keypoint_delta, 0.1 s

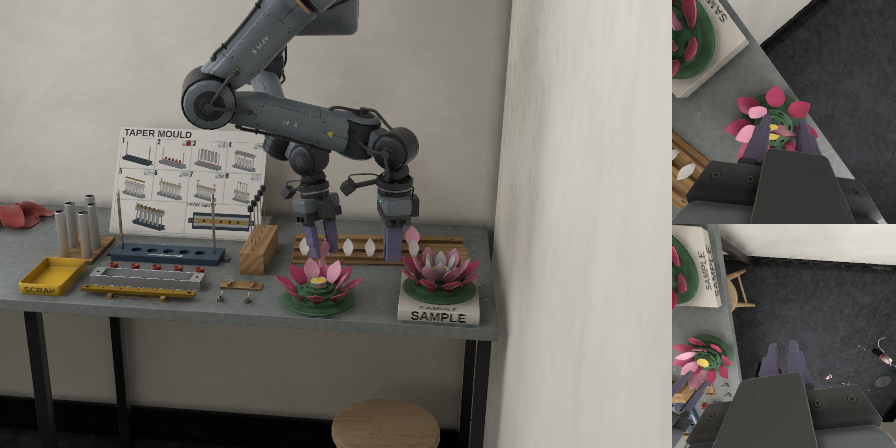R 115 656 1571, 0 100 0, 12 0 -99, 15. L -20 752 1813, 16 97 -17, -81 3 -59, 37. Base. Camera 898, 0 36 93, 100 -1 0

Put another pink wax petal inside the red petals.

R500500500 L500508499499501511500497491 B500500500
